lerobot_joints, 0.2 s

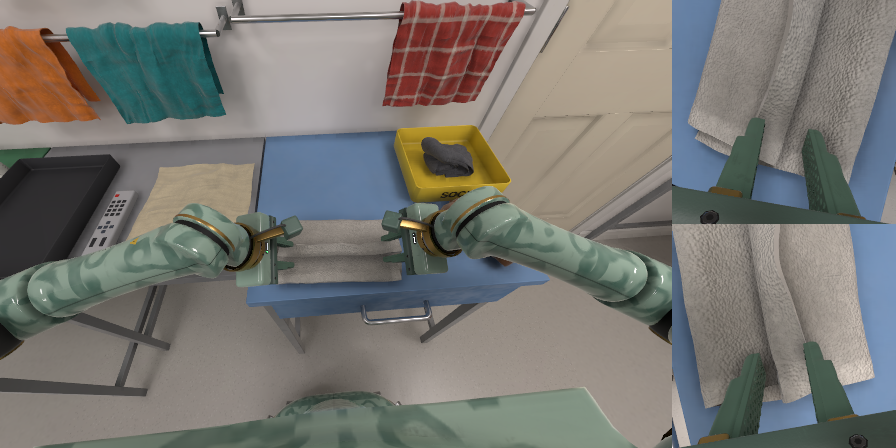R joints 43 49 -53 136 73 -94 5, 412 -133 839, 35 35 -87, 93 -1 37, 31. L joints 56 39 -69 132 70 -97 17, 416 69 838, 35 -34 -87, -93 0 -37, 30. Torso joints 259. Base. Head -5 55. Camera 172 -6 1282, 57 -5 -82, -9 -100 0
{"right_j1.pos": 42.8, "right_j2.pos": 49.1, "right_j3.pos": -52.7, "right_j4.pos": 136.4, "right_j5.pos": 72.7, "right_j6.pos": -94.3, "right_j7.pos": 4.9, "right_grip.pos": 28, "left_j1.pos": 56.4, "left_j2.pos": 39.1, "left_j3.pos": -68.8, "left_j4.pos": 132.2, "left_j5.pos": 69.9, "left_j6.pos": -97.1, "left_j7.pos": 17.3, "left_grip.pos": 27, "t1.pos": 258.5, "forward.pos": 0.0, "left.pos": 0.0, "turn_left.pos": 0.0, "pan.pos": -5.0, "tilt.pos": 55.1}

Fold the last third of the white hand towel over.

{"right_j1.pos": 47.0, "right_j2.pos": 48.8, "right_j3.pos": -53.8, "right_j4.pos": 134.5, "right_j5.pos": 84.0, "right_j6.pos": -98.3, "right_j7.pos": 7.6, "right_grip.pos": 28, "left_j1.pos": 58.8, "left_j2.pos": 39.1, "left_j3.pos": -68.3, "left_j4.pos": 130.5, "left_j5.pos": 80.2, "left_j6.pos": -98.1, "left_j7.pos": 18.4, "left_grip.pos": 27, "t1.pos": 258.5, "forward.pos": 0.0, "left.pos": 0.0, "turn_left.pos": 0.0, "pan.pos": -5.0, "tilt.pos": 55.1}
